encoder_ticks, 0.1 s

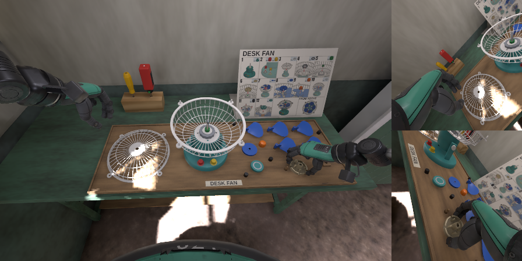R joints 76 81 -116 94 130 -22 -66, 397 -383 855, 0 0 -100, 73 68 0, 55, tips 15 10 125, 24 79 126, 7 80 126, -10 40 63, -21 39 57. L joints 61 86 -62 133 64 -61 40, 410 254 1090, 0 0 -100, -98 22 0, 23, tips 15 -28 124, 24 -66 125, 7 -65 126, -10 -40 66, -21 -39 60. Torso joints 372. Base. Head 0 49. Camera 88 0 1426, 64 0 -77, 0 -100 0
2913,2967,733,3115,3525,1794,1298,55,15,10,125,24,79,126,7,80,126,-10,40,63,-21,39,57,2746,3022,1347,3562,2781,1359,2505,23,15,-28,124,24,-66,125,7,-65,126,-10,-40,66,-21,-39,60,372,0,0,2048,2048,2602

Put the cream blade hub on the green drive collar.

2913,2967,733,3116,3525,1794,1298,40,15,16,125,24,77,125,6,77,125,-10,40,61,-21,40,55,2746,3022,1347,3563,2781,1359,2505,22,15,-28,124,24,-66,125,7,-65,125,-10,-41,66,-21,-39,59,372,0,0,2048,2048,2601
